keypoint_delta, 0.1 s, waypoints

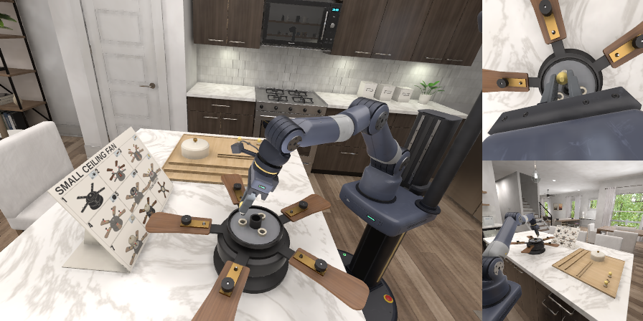R 39 409 510, -33 94 2, 5 0 100, 20. Base. Camera 614, 3 47 88, 100 -7 0

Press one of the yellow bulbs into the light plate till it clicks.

R500500500500500510499500490 B500500500
